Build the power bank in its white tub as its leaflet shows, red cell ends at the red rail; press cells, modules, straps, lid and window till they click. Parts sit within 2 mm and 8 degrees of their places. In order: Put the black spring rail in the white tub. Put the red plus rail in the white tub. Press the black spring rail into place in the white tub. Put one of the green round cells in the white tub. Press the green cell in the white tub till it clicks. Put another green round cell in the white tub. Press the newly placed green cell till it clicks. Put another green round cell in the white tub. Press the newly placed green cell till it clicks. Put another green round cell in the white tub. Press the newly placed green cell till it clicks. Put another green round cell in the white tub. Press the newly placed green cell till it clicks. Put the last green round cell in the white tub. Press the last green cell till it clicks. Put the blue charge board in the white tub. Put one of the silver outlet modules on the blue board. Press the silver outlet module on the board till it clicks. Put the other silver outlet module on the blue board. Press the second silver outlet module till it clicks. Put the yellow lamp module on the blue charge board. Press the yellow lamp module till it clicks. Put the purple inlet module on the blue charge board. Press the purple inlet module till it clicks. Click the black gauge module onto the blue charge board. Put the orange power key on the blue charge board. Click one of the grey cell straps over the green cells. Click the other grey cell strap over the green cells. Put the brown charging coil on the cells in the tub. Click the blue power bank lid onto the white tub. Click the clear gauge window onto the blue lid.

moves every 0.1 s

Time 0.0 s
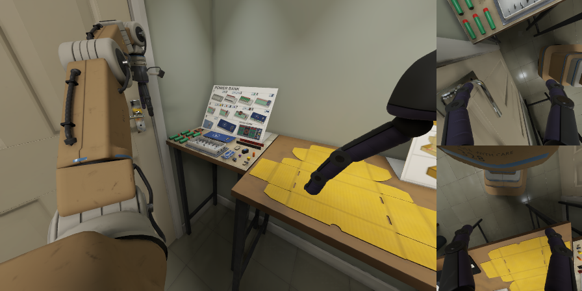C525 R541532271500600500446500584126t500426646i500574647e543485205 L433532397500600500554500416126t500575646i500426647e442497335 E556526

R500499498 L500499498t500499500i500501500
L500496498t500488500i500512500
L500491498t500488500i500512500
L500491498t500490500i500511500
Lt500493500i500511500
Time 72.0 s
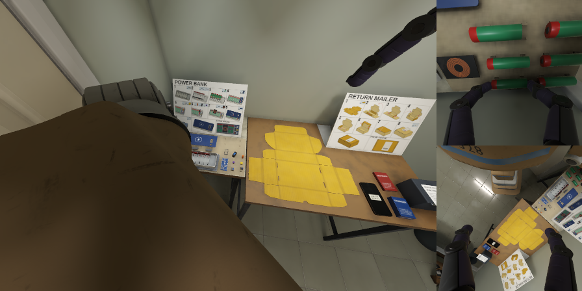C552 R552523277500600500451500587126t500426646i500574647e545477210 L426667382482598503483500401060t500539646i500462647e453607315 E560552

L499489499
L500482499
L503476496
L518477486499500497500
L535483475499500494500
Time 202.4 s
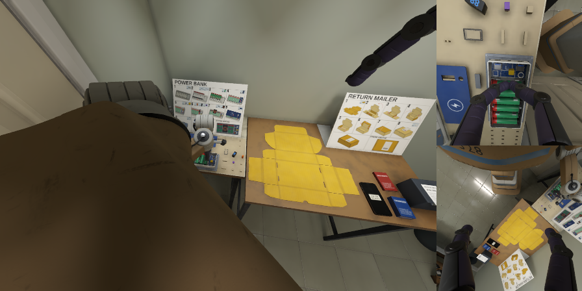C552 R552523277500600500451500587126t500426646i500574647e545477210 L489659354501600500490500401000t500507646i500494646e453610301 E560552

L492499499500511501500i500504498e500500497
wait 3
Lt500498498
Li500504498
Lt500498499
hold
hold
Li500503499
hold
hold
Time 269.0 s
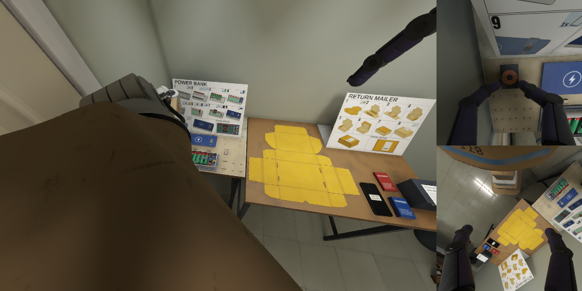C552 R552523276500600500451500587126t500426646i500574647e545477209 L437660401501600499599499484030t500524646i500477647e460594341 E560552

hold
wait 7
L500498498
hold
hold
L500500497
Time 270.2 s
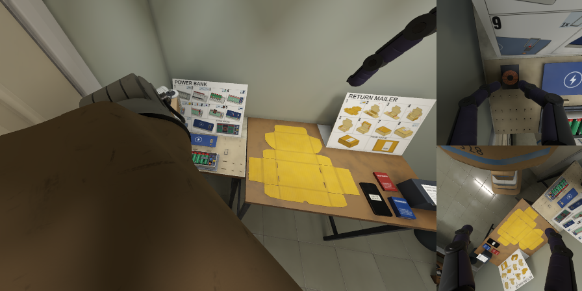C552 R552523276500600500451500587126t500426646i500574647e545477209 L437660401500600500599500484030t500524646i500477647e460594341 E560552

L500504497
L500508497
L500511498
L500512498
L500510498
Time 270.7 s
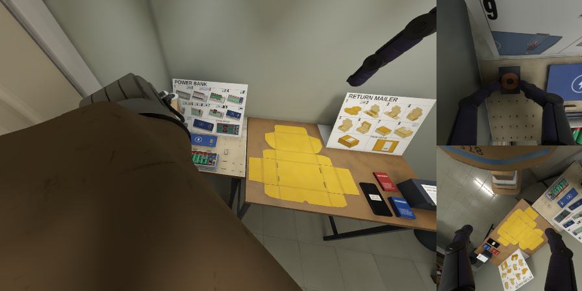C552 R552523276500600500451500587126t500426646i500574647e545477209 L437666400500600500599499484030t500524646i500477647e461594341 E560552

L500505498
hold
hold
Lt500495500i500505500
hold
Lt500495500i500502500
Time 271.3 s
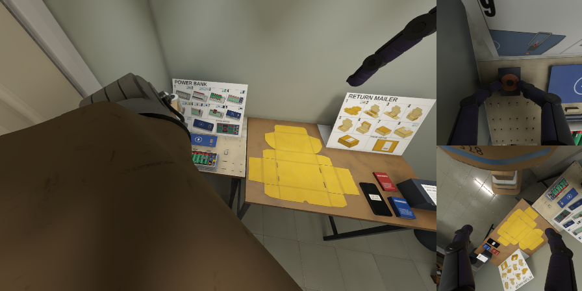C552 R552523277500600500451500587126t500426646i500574647e545477210 L437667400500600500599500484024t500520646i500479647e462594342 E560552

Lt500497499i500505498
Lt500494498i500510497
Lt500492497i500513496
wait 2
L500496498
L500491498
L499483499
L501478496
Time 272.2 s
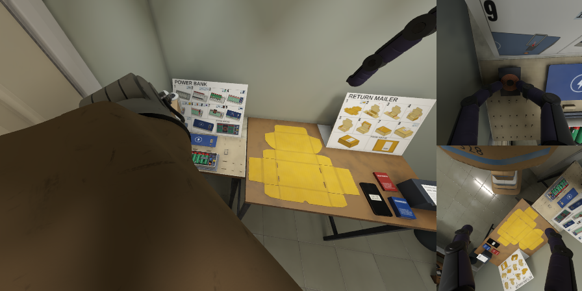C552 R552523277500600500451500587126t500426646i500574647e545477209 L437664400500600500599500484023t500520646i500480646e461594341 E560552

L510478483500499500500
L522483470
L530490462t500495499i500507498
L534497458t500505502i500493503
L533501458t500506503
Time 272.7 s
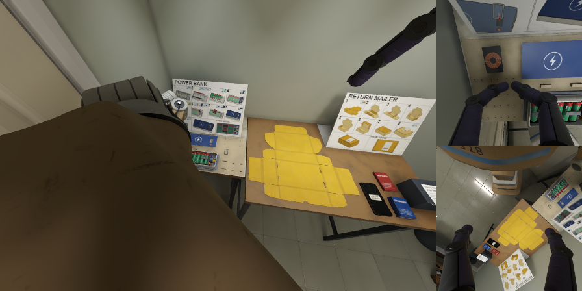C552 R552523276500600500451500587126t500426646i500574647e545477210 L449657386499600501599501484005t500512644i500491644e455604324 E560552

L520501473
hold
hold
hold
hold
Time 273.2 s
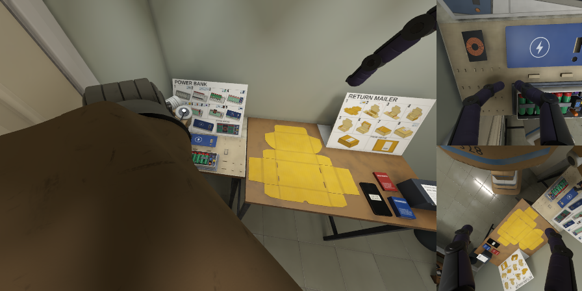C552 R552523277500600500451500587126t500426646i500574647e545477210 L454658379500600500599500484017t500517646i500484646e453606318 E560552

hold
Lt500506500i500493501
hold
Li500495500
hold
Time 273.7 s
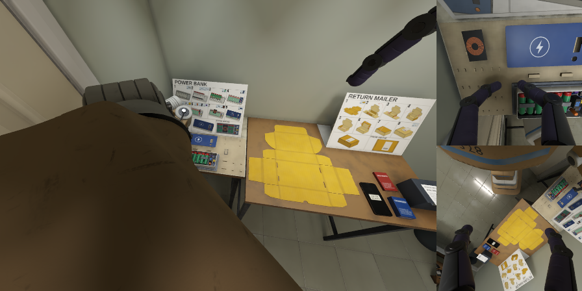C552 R552523277500600500451500587126t500426646i500574647e545477210 L454658379500600500599500484028t500523646i500478647e453606319 E560552

hold
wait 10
L496497503
L491496510500499500500
L484496520
L477497529501498501500
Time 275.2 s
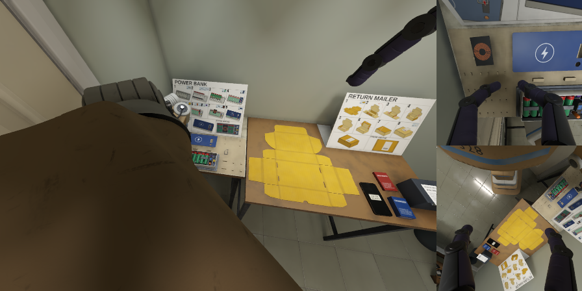C552 R552523277500600500451500587126t500426646i500574647e545477210 L450657384500600500599500485029t500523646i500477646e455604324 E560552

L474500532
L475503530500498501500
L482504522
L490502512501499500500
L495499505
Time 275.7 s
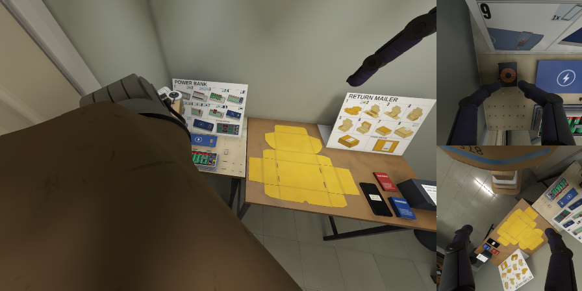C552 R552523277500600500451500587126t500426646i500574647e545477209 L440659398500600499599500488029t500523646i500477646e460596338 E560552

hold
L500498499501500501500
hold
hold
hold
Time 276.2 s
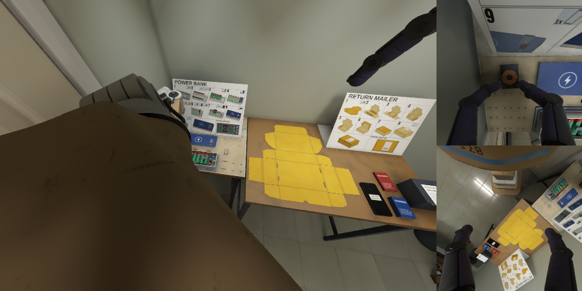C552 R552523277500600500451500587126t500426646i500574647e545477210 L440660399500600500599500489029t500523646i500477646e461596339 E560552

hold
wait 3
L499501498
L499504498
L499508498
L499512498
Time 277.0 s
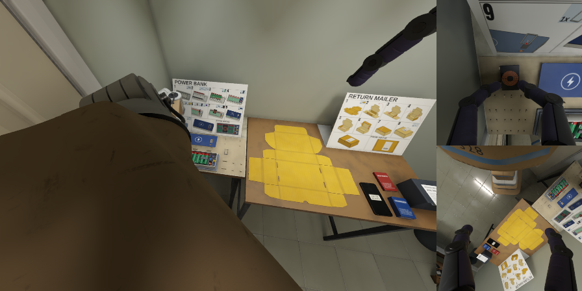C552 R552523277500600500451500587126t500426646i500574647e545477210 L439661399500600500599500489029t500523646i500477646e462595339 E560552

L499513498
L500510498
L500505498
hold
hold
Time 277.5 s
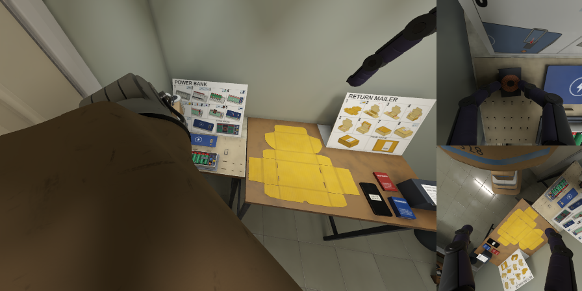C552 R552523276500600500451500587126t500426646i500574647e545477210 L439667399500600500599500489029t500523646i500477646e463595340 E560552

Lt500495500
hold
Lt500499500i500501500
Lt500498499i500506499
Lt500496498i500509498
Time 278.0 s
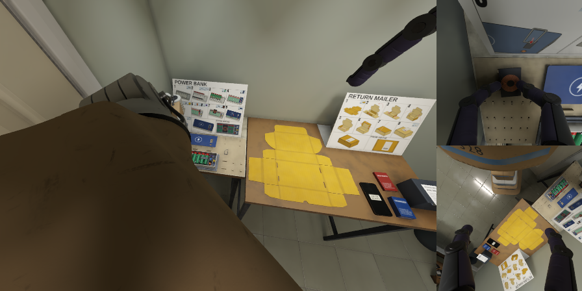C552 R552523277500600500451500587126t500426646i500574647e545477210 L439667399500600500599500489026t500521646i500478646e463595340 E560552

hold
Lt500494498i500508498
Li500508498
Lt500493498i500509497
Lt500492498i500510497
L499495498
L499491498
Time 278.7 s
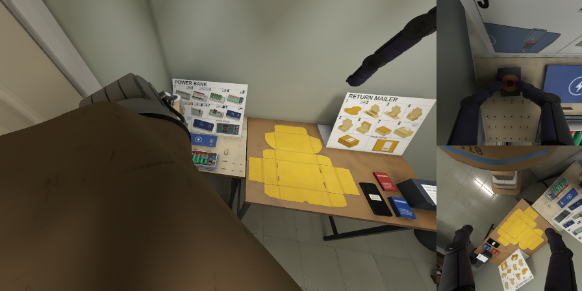C552 R552523277500600500451500587126t500426646i500574647e545477210 L439666399500600500599500489023t500520646i500480646e463595340 E560552

L500483498
L502477495
L512477481
L525482466
L535491456500501500500
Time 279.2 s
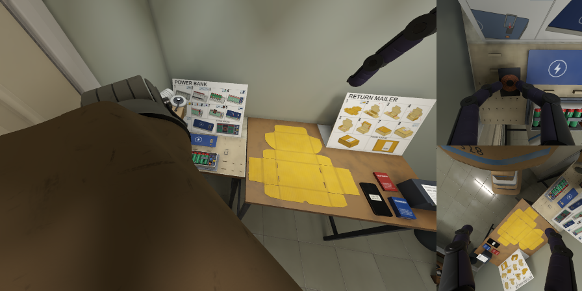C552 R552523276500600500451500587126t500426646i500574647e545477209 L447657389499600501599501488023t500519646i500480646e457601330 E560552

L539499450499502500500
L539503449499503499500e486513457
L539503450e489510460
L536502453499501498500
L529502461499501499500
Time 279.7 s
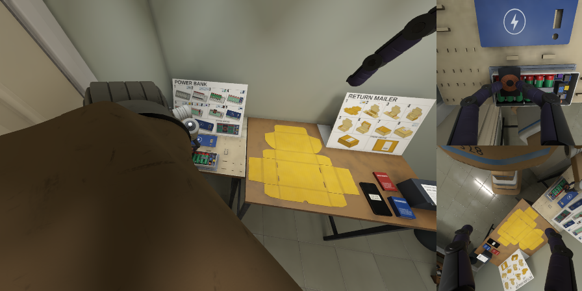C552 R552523277500600500451500587126t500426646i500574647e545477210 L467659363499600501599501485023t500519646i500480646e447607308 E560552

L521501472499501499500
L513500483
L506499491
hold
hold
hold
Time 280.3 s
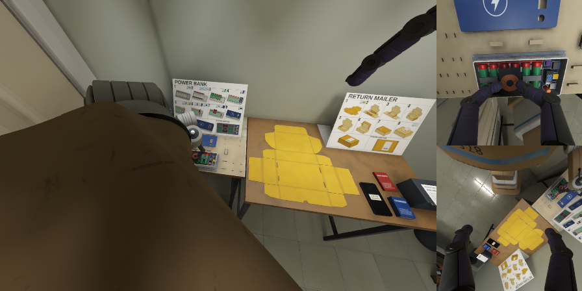C552 R552523277500600500451500587126t500426646i500574647e545477210 L472659357500600500599500484023t500519646i500480646e445607303 E560552

hold
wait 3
L500499499
hold
L499499499
hold
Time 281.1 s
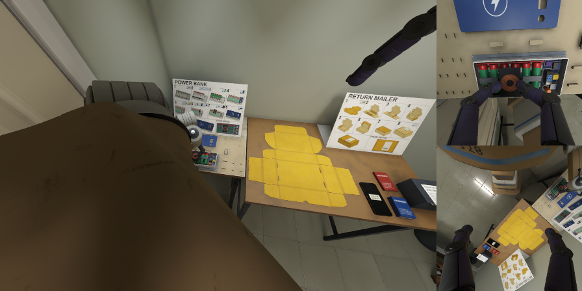C552 R552523277500600500451500587126t500426646i500574647e545477210 L472659357500600500599500484023t500519646i500480646e445608303 E560552

L500498499
L500498499
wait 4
L500502497508500504500
L501505496514500507500
L501503497510500505500
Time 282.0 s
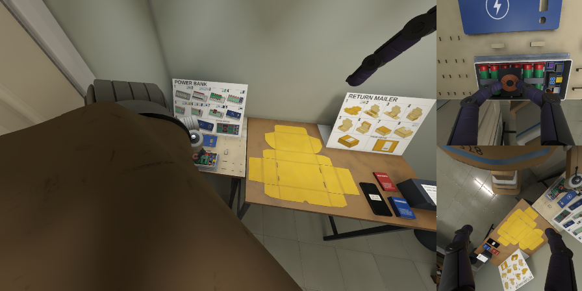C552 R552523277500600500451500587126t500426646i500574647e545477210 L472661357495599510599507484023t500519646i500480646e443607300 E560552

L500501498
L500501499
hold
L501499497
L502499495
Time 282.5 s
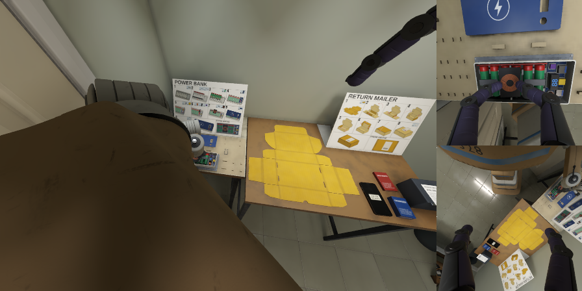C552 R552523277500600500451500587126t500426646i500574647e545477210 L472662357493599513598509485023t500519646i500480646e442607300 E560552

L501499497498501498500
L499499499495500495500
L498500500495500495500
L499500500496500496500
L499499499497500498500t500496498i500507497
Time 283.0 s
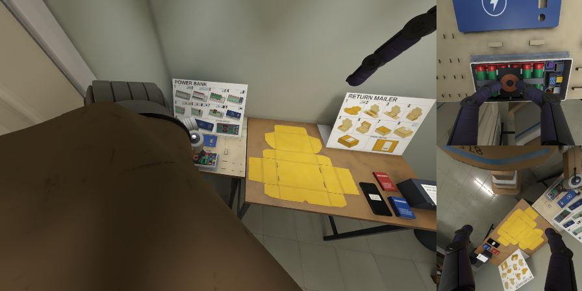C552 R552523277500600500451500587126t500426646i500574647e545477210 L472662357500600506599501484023t500519646i500480646e448609298 E560552

L499499499499500499500t500501499i500501499
Lt500504500i500497500
Lt500504501
Li500496501
hold
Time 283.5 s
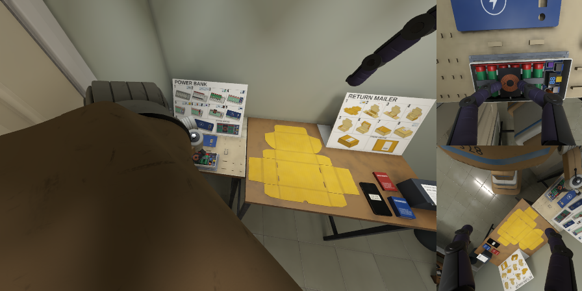C552 R552523277500600500451500587126t500426646i500574647e545477210 L472662357501600505599500484027t500522646i500479646e448609298 E560552

Lt500503500i500496501
hold
Li500496501
hold
Lt500503501i500495502
L500496499
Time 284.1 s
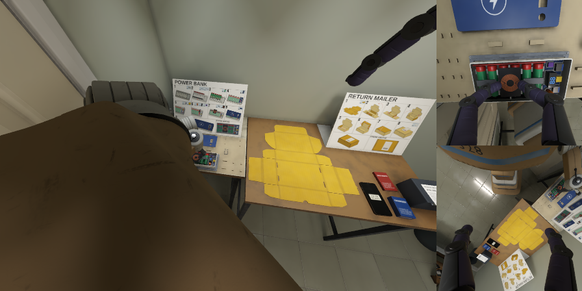C552 R552523277500600500451500587126t500426646i500574647e545477211 L472662357501600505599500484028t500523645i500479646e448609299 E560552

L500492501500502500500t500510501i500488501
L502489512500514501500t500523500i500475500
L504488523499526501500t500519500i500480499
L504491526499532501500t500510499i500490499
L504495525499535502500t500501499
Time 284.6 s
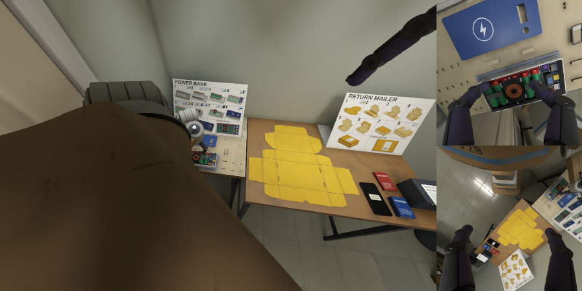C552 R552523277500600500451500587126t500426646i500574647e545477210 L473658364501600504591501458071t500544646i500457647e451609306 E560552

L504497524499537502500t500499500i500501500
L504499525500538501500
L504500527500539501500
L504500528499539501500
L504500529499539501500
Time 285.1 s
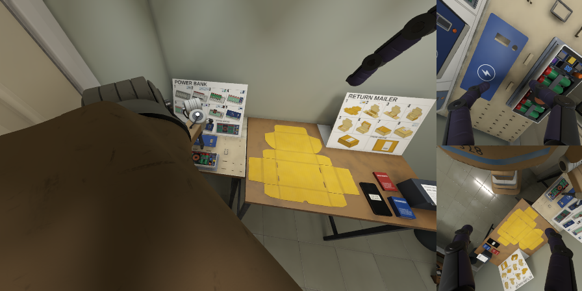C552 R552523277500600500451500587126t500426646i500574647e545477210 L476659379500600501541501409070t500544646i500457647e463608317 E560552

L504500528500538500500
L504500523500532500500
L503499516500523500500
L501498508501512500500
hold
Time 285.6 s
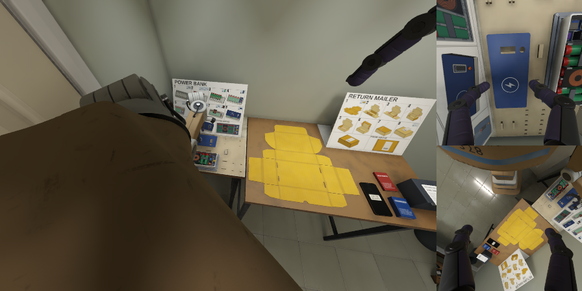C552 R552523277500600500451500587126t500426646i500574647e544477210 L478660391500600500483500401070t500544646i500457647e470605325 E560552

hold
hold
hold
hold
hold
hold
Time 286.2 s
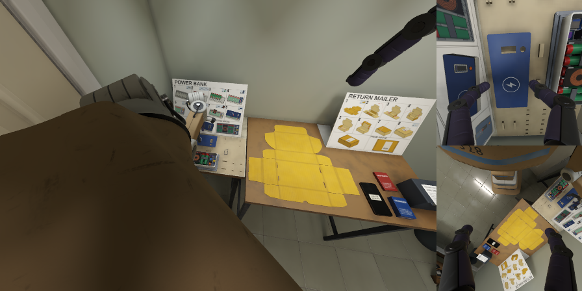C552 R552523277500600500451500587126t500426646i500574647e545477210 L478659392500600500483500401070t500544646i500457647e470605325 E560552

L499501498
L499505498
L500509498
L500512498
L499512498
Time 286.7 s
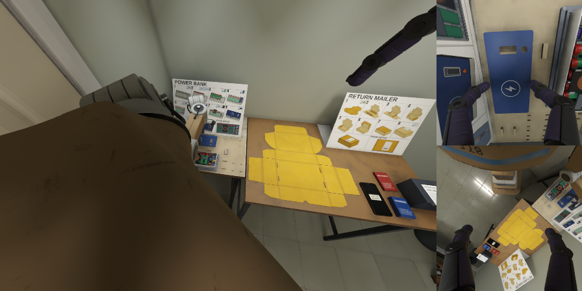C552 R552523277500600500451500587126t500426646i500574647e545477210 L478664391500600500484500401070t500544646i500457647e471605325 E560552

L499511498
L500506498
hold
Lt500495500i500505500
hold
Lt500495500
Lt500495500i500505500
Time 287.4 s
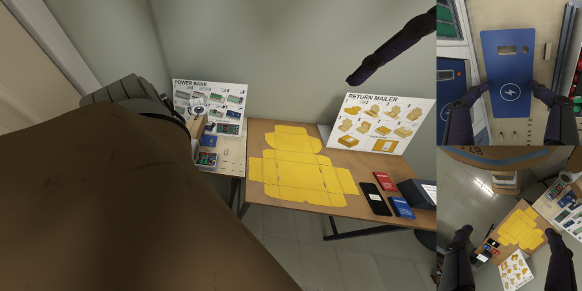C552 R552523277500600500451500587126t500426646i500574647e545477210 L478667391500600500483500401067t500541646i500458647e472605324 E560552

Lt500495500
Lt500495500
Lt500497500
Lt500493499i500511499
Lt500488498i500517497
Li500517497
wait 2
L499496499
L499491499
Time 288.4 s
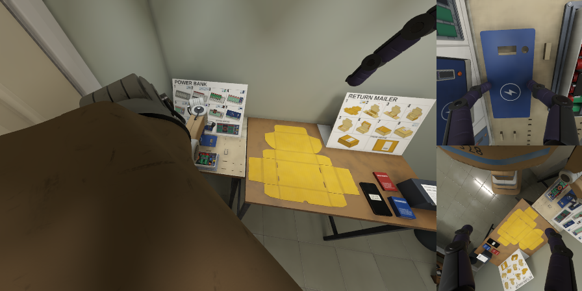C552 R552523277500600500451500587126t500426646i500574647e545477210 L478666391500600500483500401062t500539646i500460646e472605324 E560552

L499483498
L500478494
L501480476
L502486456
L502494448
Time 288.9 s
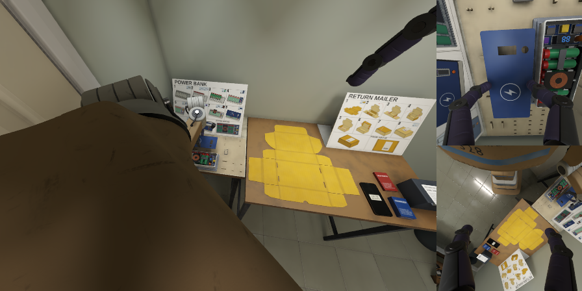C552 R552523276500600500451500587126t500426646i500574647e545477210 L478658379500600501483501401062t500539646i500460646e466608316 E560552

L502500452
L502502464e487504476
L501501478
L500501489
hold
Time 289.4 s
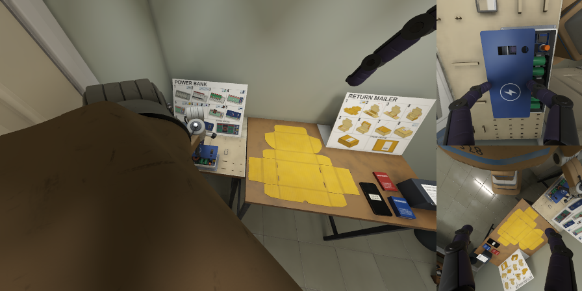C552 R552523277500600500451500587126t500426646i500574647e545477210 L479659366500600501484501401062t500539646i500460646e459611303 E560552

L500498498
hold
hold
hold
hold
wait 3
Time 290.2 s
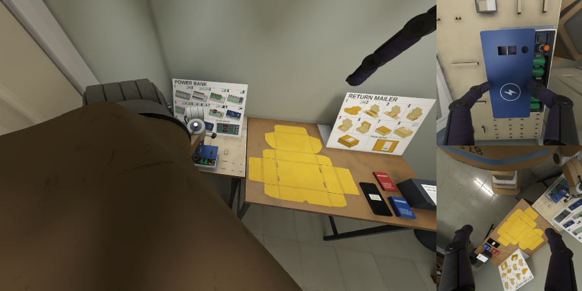C552 R552523277500600500451500587126t500426646i500574647e545477210 L479659366500600500484500401062t500539646i500460646e459611304 E560552

L499499492
L497499484
L496498477
L496498475
L498500484
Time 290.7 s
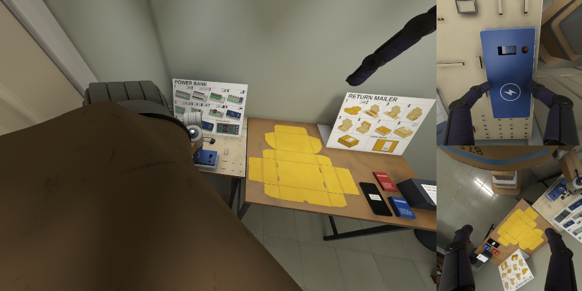C552 R552523277500600500451500587126t500426646i500574647e545477210 L478659358500600501483501401062t500539646i500460646e455611296 E560552

L499502494500500500500
L500503499
L500504499
L500505498
L500506498
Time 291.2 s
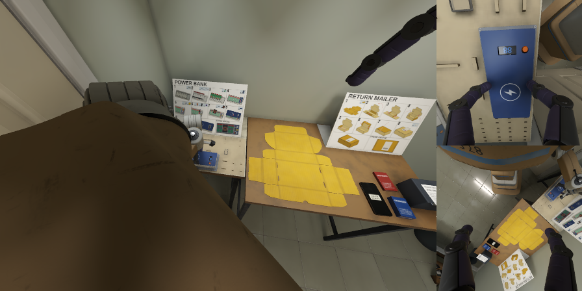C552 R552523277500600500451500587126t500426646i500574647e545477211 L477662357500600501483501401063t500539646i500460646e456611294 E560552

L499509498
L499511498
hold
L499510499
hold
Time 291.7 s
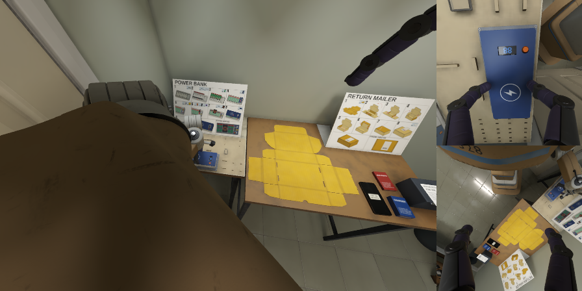C551 R552523277500600500451500587126t500426646i500574647e545478212 L477662358500600501483501401063t500539645i500460645e457611296 E560552

L499510498
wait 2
L499507498t500489499i500515499
L499504498t500495500i500508500
L499501498t500502501i500500501
L499497498t500504501i500497501
L499493498t500504501
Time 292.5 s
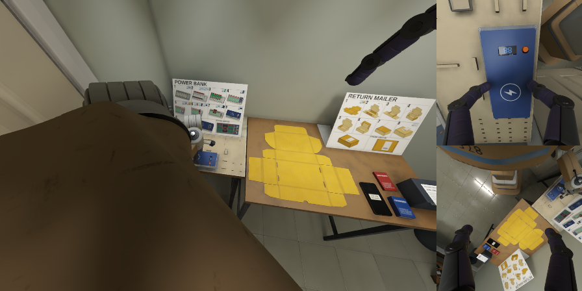C552 R552523277500600500451500587126t500426646i500574647e545478211 L477661357500600500483500401064t500540646i500460646e456611295 E560552

L500491498t500505500i500497501
L500493498t500502500
Lt500500499
Lt500499500
hold
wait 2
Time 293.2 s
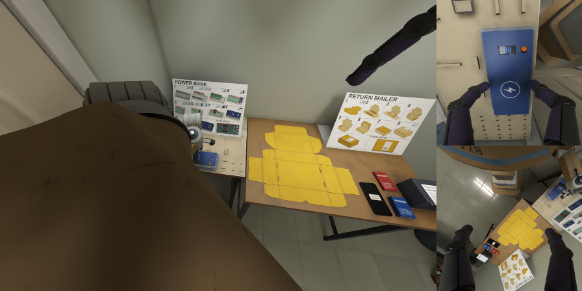C552 R552523277500600500451500587126t500426646i500574647e545477210 L477660356500600501483501401070t500544646i500457647e455611295 E560552

hold
hold
L505498501t500488500i500512500
L513497504
L525495508t500488500i500512500
L535494512t500488500i500512500
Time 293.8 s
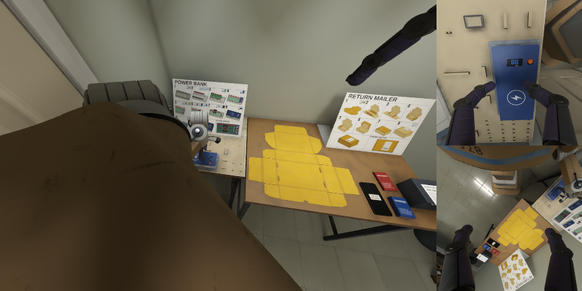C552 R552523277500600500451500587126t500426646i500574647e545477210 L484659359500600501484500401048t500532646i500468647e457611299 E560552

L546495517t500498500i500502500
L552497519t500492498i500512497
L548500517t500495500i500506500
L542502514
L528501509t500494499i500509498
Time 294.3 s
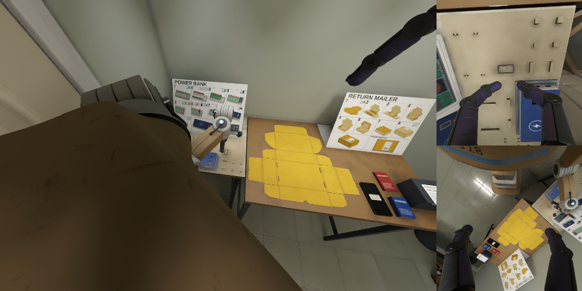C552 R552523277500600500451500587126t500426646i500574647e544477210 L510659368499600500484500401026t500521646i500479647e471609313 E560552

L517500505t500500501i500501500
L507499501t500501500
L502499499i500496501
Lt500501500
hold
L499498499
hold
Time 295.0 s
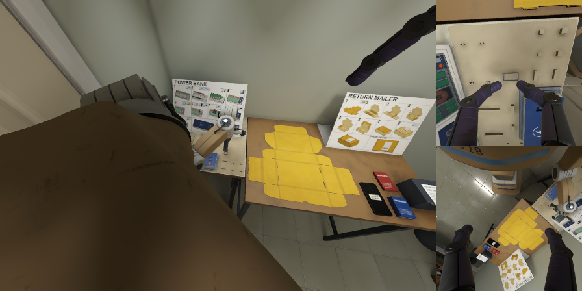C552 R551523277500600500451500587126t500426646i500574647e544477210 L513660370500600501483501401026t500521646i500479646e475608315 E560552

hold
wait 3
L500501498
L500505498
L500509498
L500512498
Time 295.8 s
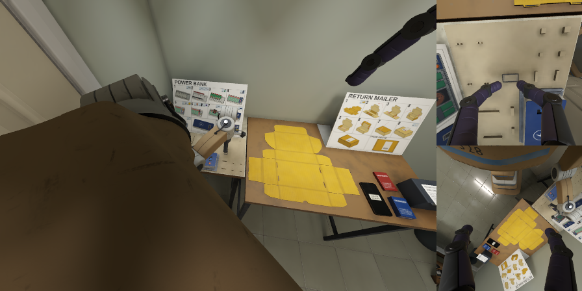C552 R551523277500600500451500587126t500426646i500574647e544477210 L513662369500600501484500401026t500521646i500479646e476609314 E560552

L500513498
L500510499
L500506499500500500500
hold
hold
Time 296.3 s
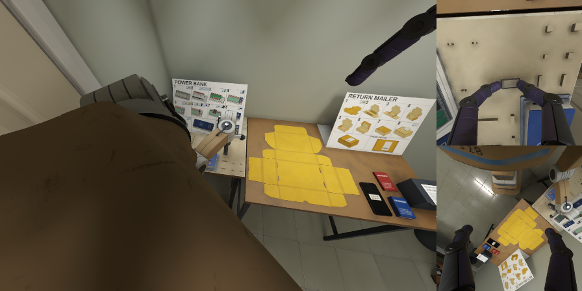C552 R551523277500600500451500587126t500426646i500574647e544477210 L513667369500600500484500401026t500521646i500479646e478609313 E560552

Lt500495500
hold
Lt500495500
Lt500498499i500504499
Lt500498499
Lt500497499i500505499
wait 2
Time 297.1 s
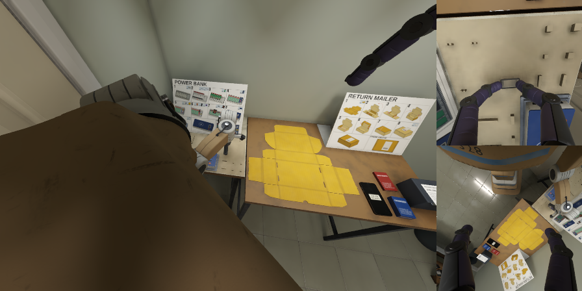C552 R551523277500600500451500587126t500426646i500574647e544477211 L513667369500600500483500401023t500519646i500480646e478609313 E560552

L499496499
L499491499
L499484498t500498499i500503499
L496478496
L481480485t500499501i500502501
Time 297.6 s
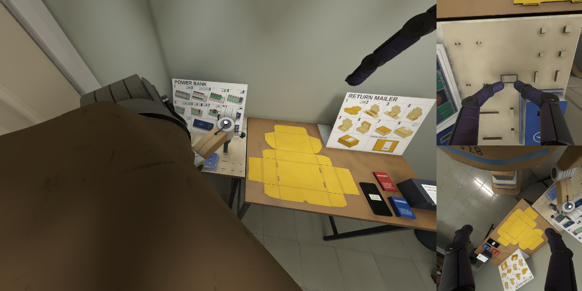C552 R551523277500600500451500587126t500426646i500574647e544477210 L513663369500600500484500401016t500516645i500483645e475609314 E560552

L465487474t500499500i500501500
L458494470i500501500
L460500471t500499500i500501500
L472502479t500498500i500502500
L488501490
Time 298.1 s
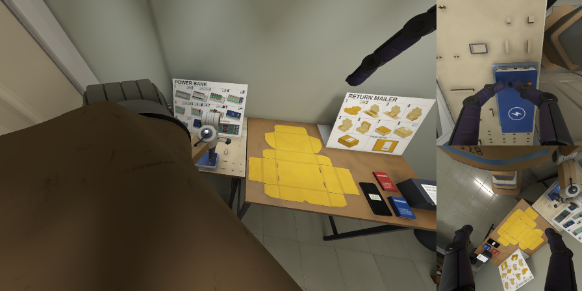C552 R552523277500600500451500587126t500426646i500574647e545477210 L495659356500600501483501401012t500514645i500485646e459611301 E560552

Lt500501500i500499500
Lt500502501i500499501
R499499498
hold
Lt500506500i500494500
